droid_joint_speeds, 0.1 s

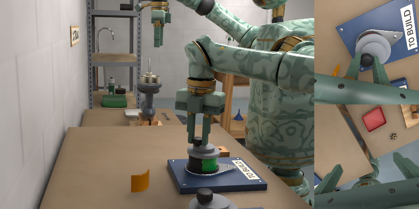R joints 135 21 -103 81 -97 119 -162, 494 -98 309, 0 0 -100, 0 -100 0, 110. L joints 128 94 -115 129 130 -116 -37, 338 413 103, 0 0 -100, -93 36 0, 25. Torso joints 296. Base. Camera 358 1229 375, 10 -97 -22, -99 -11 2

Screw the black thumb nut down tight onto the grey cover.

[0.00, 0.00, 0.00, -0.01, 0.00, 0.00, 0.00, 0.00, -0.12, 0.00, 0.11, 0.02, -0.03, 0.01, -2.21, 0.86, 0.000, 0.000, 0.000, 0.00]
